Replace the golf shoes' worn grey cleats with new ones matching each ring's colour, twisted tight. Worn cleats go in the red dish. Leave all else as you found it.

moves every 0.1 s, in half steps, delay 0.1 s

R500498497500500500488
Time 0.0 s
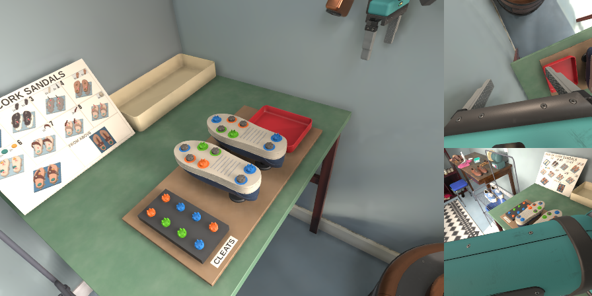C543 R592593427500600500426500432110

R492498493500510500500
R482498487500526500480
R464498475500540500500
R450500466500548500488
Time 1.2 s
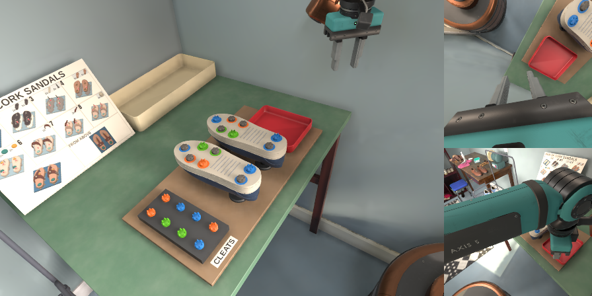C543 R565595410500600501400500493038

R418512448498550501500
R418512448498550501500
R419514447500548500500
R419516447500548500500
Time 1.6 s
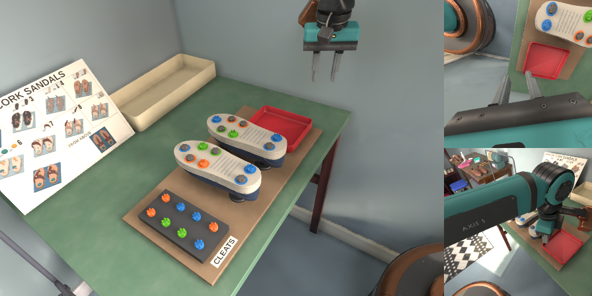C543 R551598402500600500403500523032

R421518448501550502500
R419518449500550503500
R420520451500550503500
R420522451498550501500
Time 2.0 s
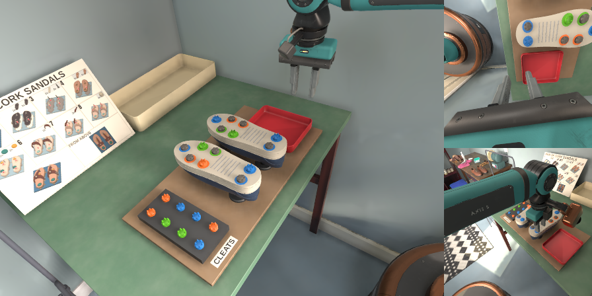C543 R537601393500600501413500550032

R422526450500550500500
R423528451500550500500
R431530455500550500500
R443532464498550501500
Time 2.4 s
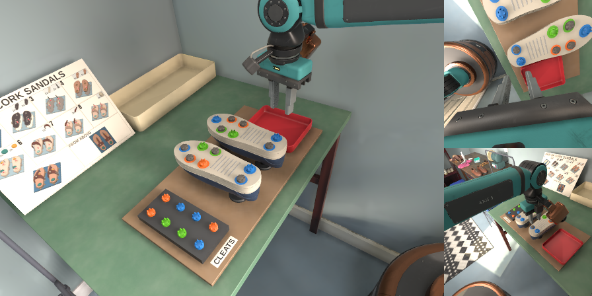C543 R523606385500600501432500573032

R460528473498550501500
R475526481498548501500
R487518490500538500500
R496510495500522500500
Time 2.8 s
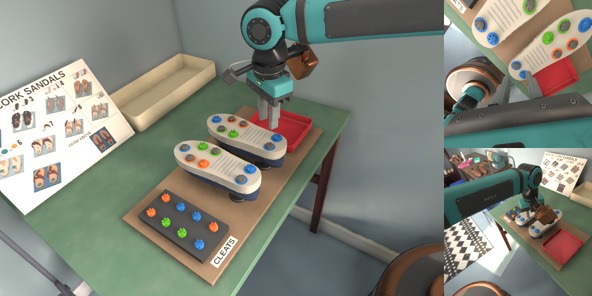C543 R516611381500600500456500590032

hold
hold
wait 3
R503496500
R504494499
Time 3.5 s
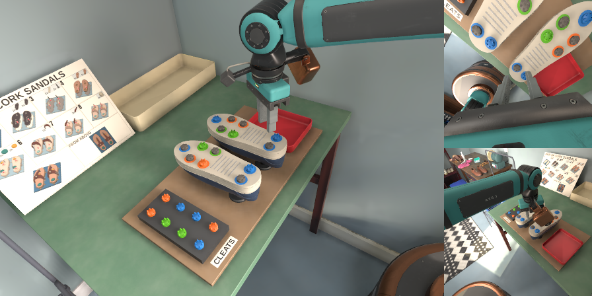C543 R515612381500600500462500592032

hold
hold
hold
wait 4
R506518498500510500500
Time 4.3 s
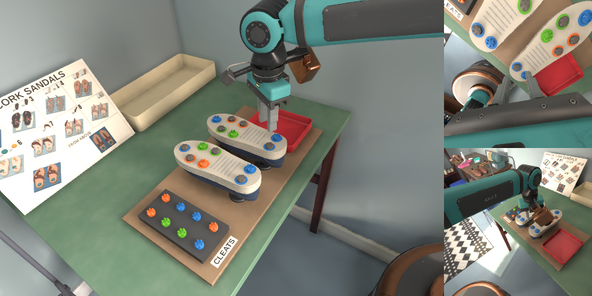C543 R516612380500600500462500592032

R508538497500518500500
R509554498500524500500
R506554498501524502500
R506546498501524502500
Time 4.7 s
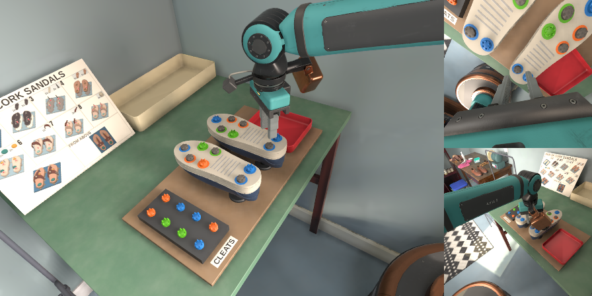C543 R517618380501600500471500596032

R504532499500524500500
R503518500500518500500
R503506500
hold
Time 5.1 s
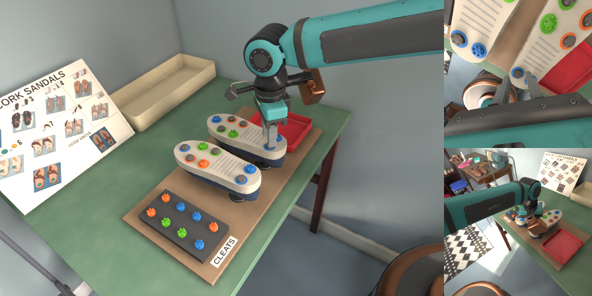C543 R517624380500600500483500599032

hold
hold
R502498499
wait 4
R502508499
R502520499
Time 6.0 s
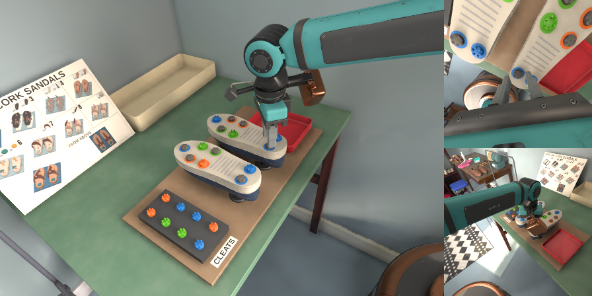C543 R517624380500600500484500599032

R502524499500502500500
R503520500
R503510500
hold
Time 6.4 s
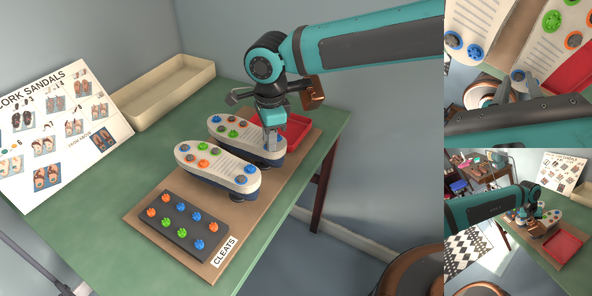C543 R517628380500600500484500599032

hold
R502498499500500500468
hold
hold
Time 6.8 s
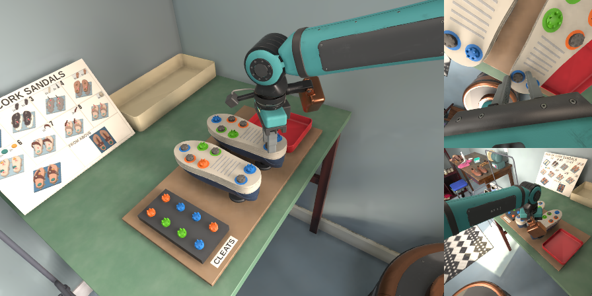C543 R517628380500600500485500599024

hold
R502498499498494501500
R502498499498472501500
R502496499500442500500
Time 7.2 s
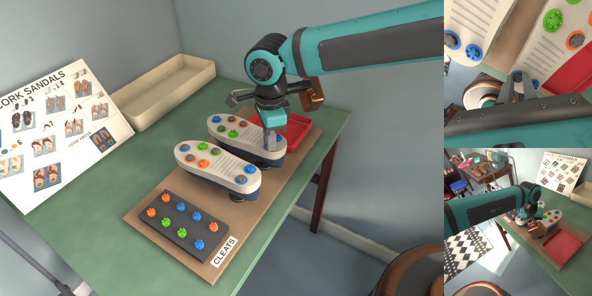C543 R517628380500600500483500599019

R502496499500408500500
R502496499500384500500
R502496499498370501500
R502496499498366501500
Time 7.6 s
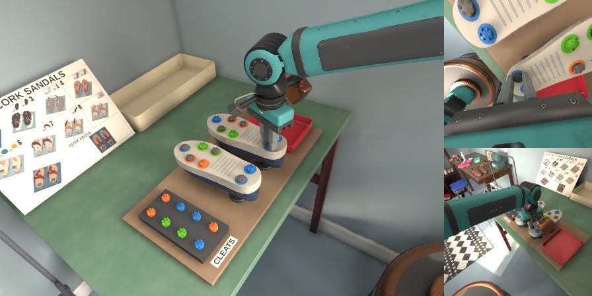C543 R517628380501600500435500576019

R502496499498366501500
R502494499500364500500
R502494499500364500500
R502494499498364501500
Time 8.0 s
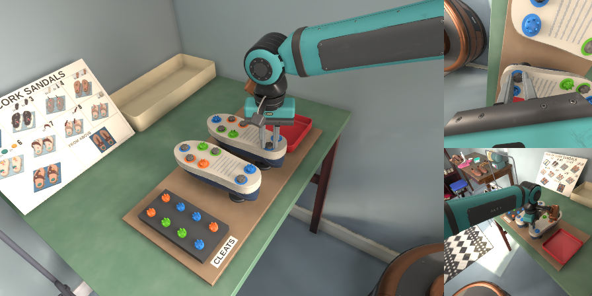C543 R517628380501600500400501507019

R502494499498366501500
R502494499498366501500
R502494499500364500500
R502494499500364500500
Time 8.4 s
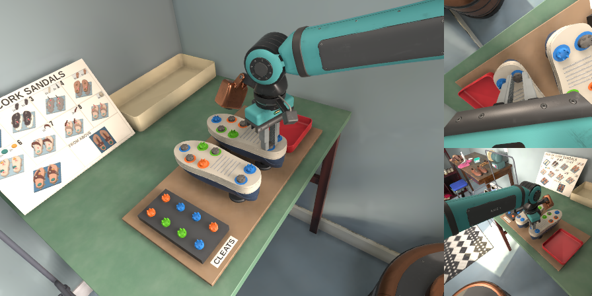C543 R517628380500600500425500433019

R502494499500364500500
R502494499500366500500
R502492499499376498500
R502492499499392498500
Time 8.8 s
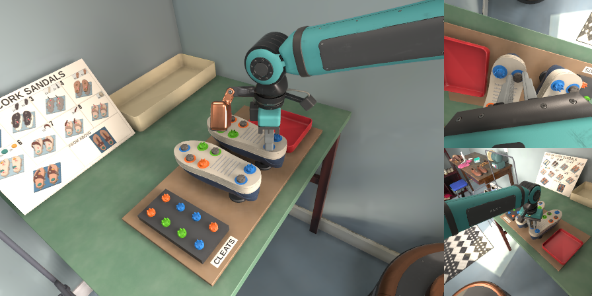C543 R517628380500600501496501400019

R503492500499428498500
R503492500500462500500
hold
hold
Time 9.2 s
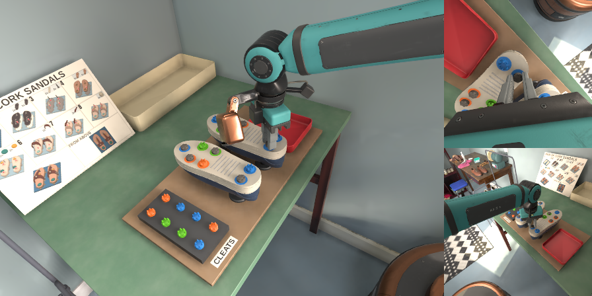C543 R517627380500600500536500407019

R502498499
hold
R502490499
R503476500
R508460507500508500500
R518448519500520500500
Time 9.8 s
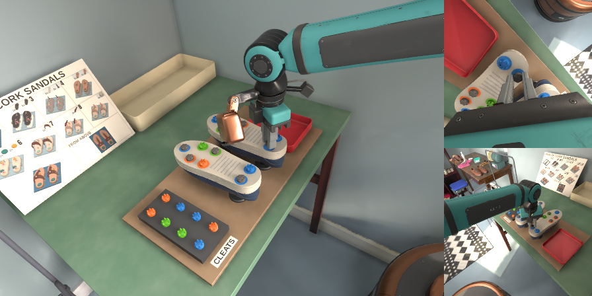C543 R517626380500600500536500407019

R531448539500532500500
R545458564500540500500
R560474582500542500500
R567488590500542500500
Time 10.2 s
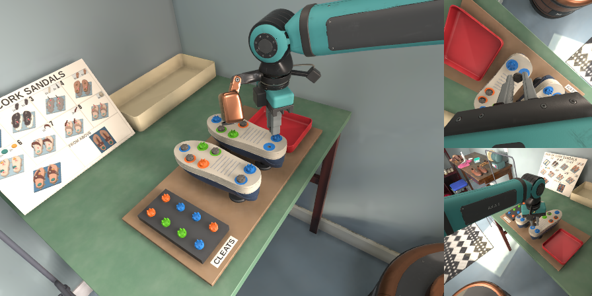C543 R521618386500600500521500402019

R568500592500542500500
R567516590502542499500
R559538584502540499500
R552562571502540499500
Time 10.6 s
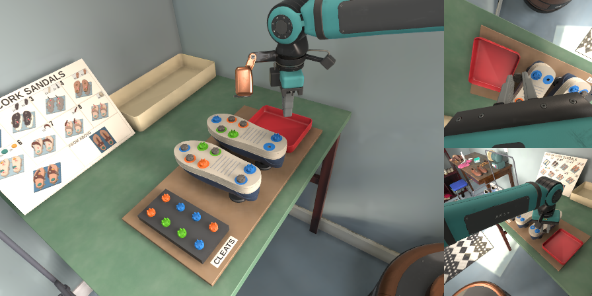C543 R532617401500600499496499400019

R541582554503540500500
R531598539503542500500
R520600525501542502500
R510598513500542500500
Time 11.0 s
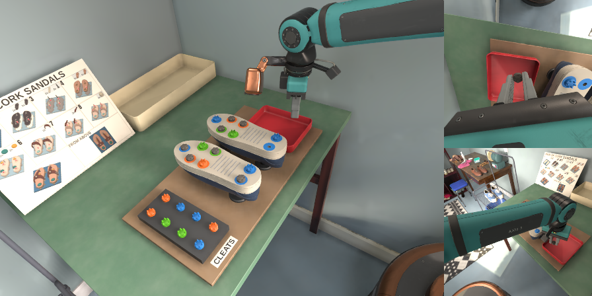C543 R540632412500600500469500405019

R507584505500534500500
R503568500
R502546499
R502528499
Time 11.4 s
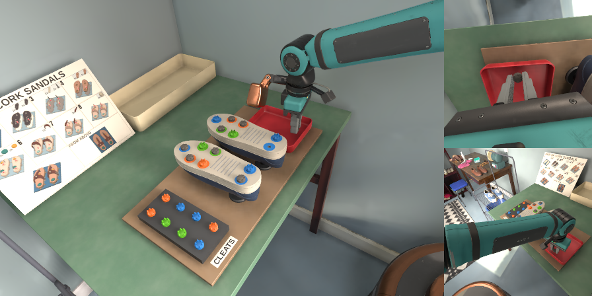C543 R540647414500600500453500412019

R502512499500500500510
R502504499500500500508
hold
hold
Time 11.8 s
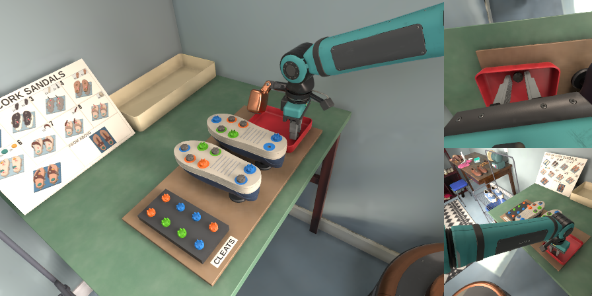C543 R540650414500600500453500412027

hold
hold
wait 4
R500480497
R500460497
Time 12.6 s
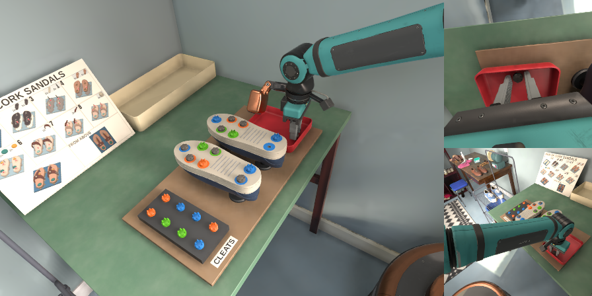C543 R540650414500600500453500412027

R496432495
R494412492501498502500
R481394479500496500500
R466386463500496500505
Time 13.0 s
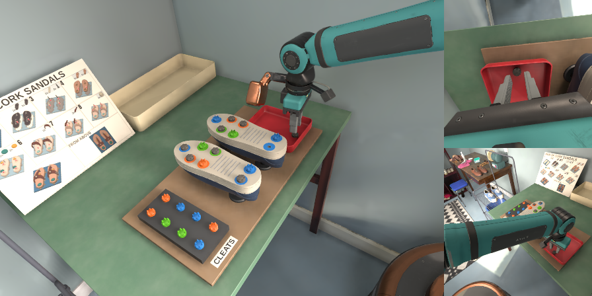C543 R540641413500600500453500412027

R448392444500496500500
R433406428500496500500
R421426417500496500500
R411444410500496500500
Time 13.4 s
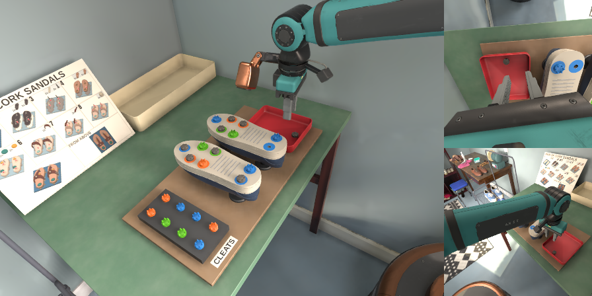C543 R530621403500600500455500411032

R407460405500496500500
R404472402498496501500
R403482401498496501500
R405490399498496501500
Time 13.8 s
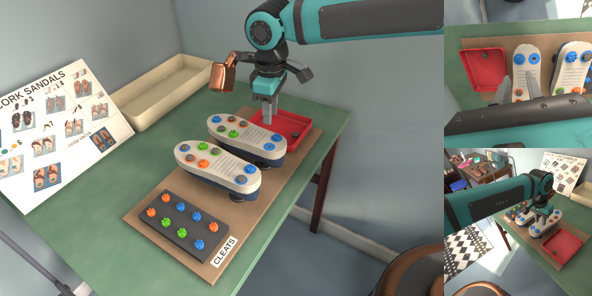C543 R516615390500600501457501410032

R403496401498496501500
R403502401498496501500
R403508401498496501500
R406514401500496500500
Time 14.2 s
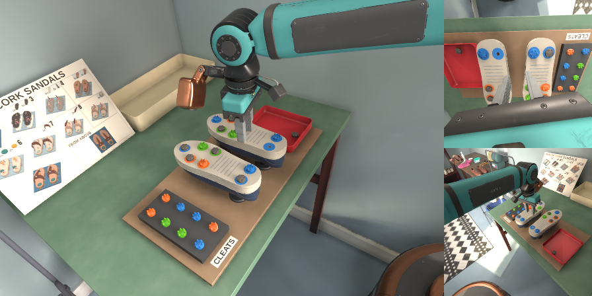C543 R498614371500600500459500409032

R407526403500496500500
R410536406498496501500
R413554410498496501500
R421568420498496501500
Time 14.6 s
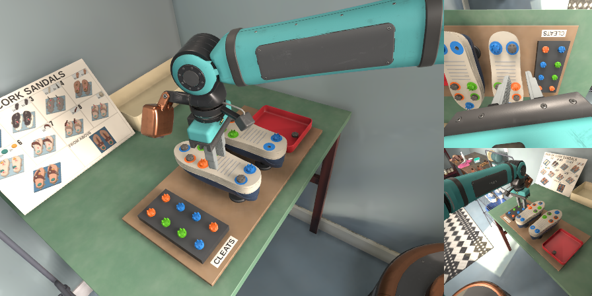C543 R481619354501600500462501408032

R438584435498496501500
R454592452
R474586470
R488574484
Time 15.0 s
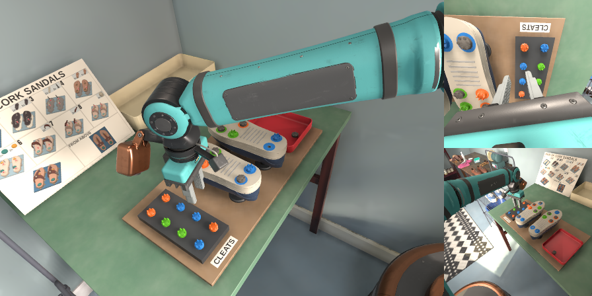C543 R471631344501600500464500407032

R497552492
R500534497501498502500
hold
hold
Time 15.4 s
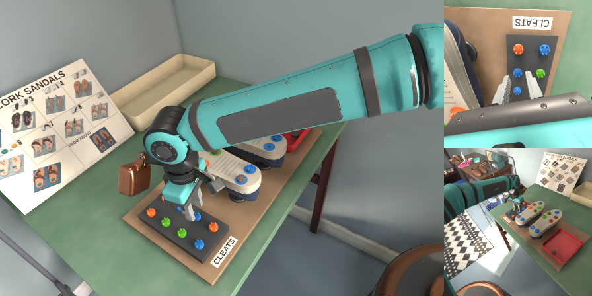C543 R469642342500600500464500407032

R503500500
R503498500
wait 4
R503496500
hold
hold
R504508502
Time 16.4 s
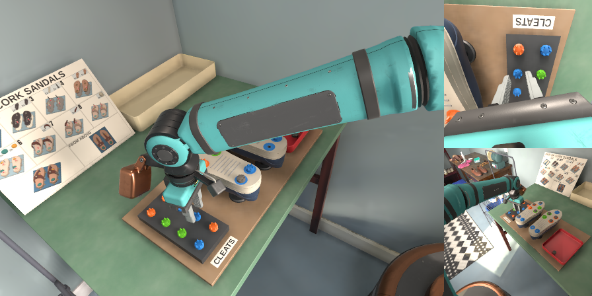C543 R469643342500600500465500407032

R504518502
R504524502
R503518500
R502510499
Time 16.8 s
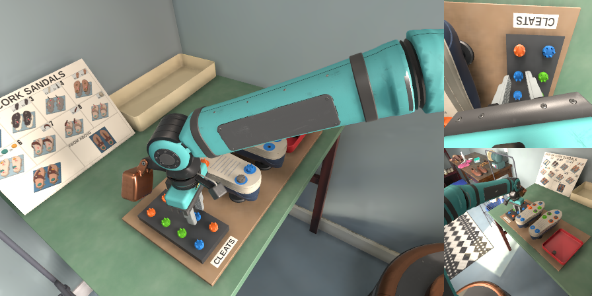C543 R470647343500600500465500407032

hold
hold
R503496500500500500468
hold
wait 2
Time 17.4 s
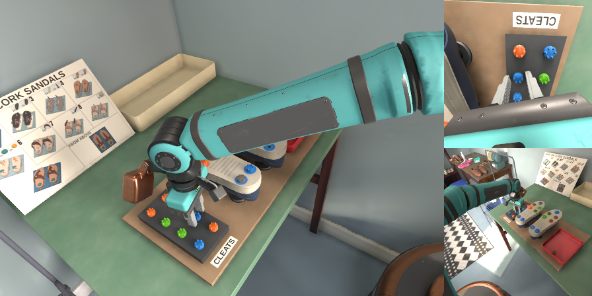C543 R469648343500600500465500407032

hold
hold
R503496500
R503484500
R503468500498498501500
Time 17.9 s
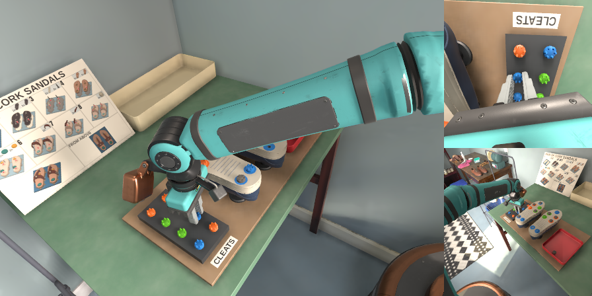C543 R470647343500600500465500407019

R503446500500490500500
R504426502500482500500
R512402508500476500500
R524386517500474500500
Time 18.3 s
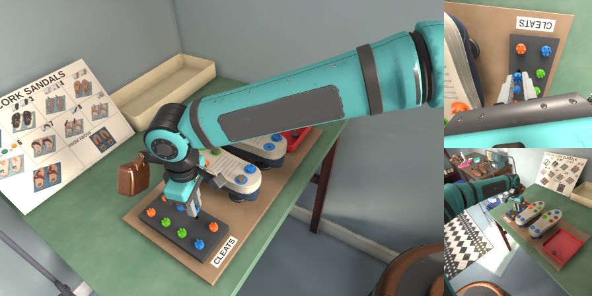C543 R470639343500600500471500404019

R545386534500472500500
R564400549500472500500
R585432565500472500500
R598460575500472500500
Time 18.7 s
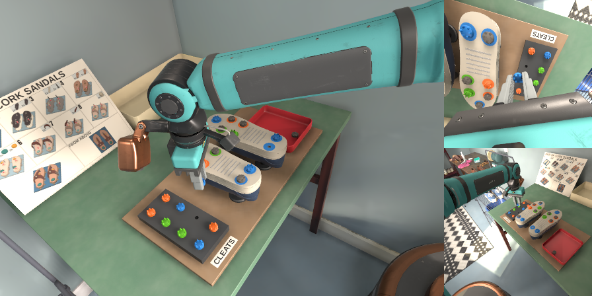C543 R477621349500600500487500401019

R606482582500474500500
R608492585500474500500
R608498585500472500500
R610502584502472499500
